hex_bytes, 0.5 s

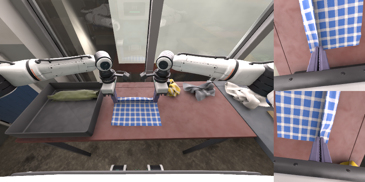R 111 448 323, 0 100 0, -2 0 100, 2. L -129 448 319, 1 100 0, 2 0 -100, 2. Base. Head 0 49. Camera 1276, 0 75 66, 100 0 0

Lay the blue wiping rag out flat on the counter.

7F67BB81B7F3801801DB380284781080C804802DB1800800800800800
